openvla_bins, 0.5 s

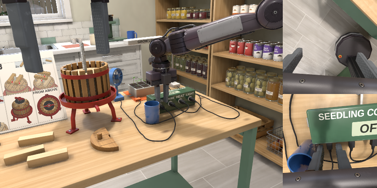R 81 24 895, 5 94 34, 90 -19 39, 24. L -92 -56 304, 6 94 34, 52 -32 79, 110. Camera 399, -5 -94 -34

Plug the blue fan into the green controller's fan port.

152 57 100 128 128 128 132 128 128 128 128 128 128 255
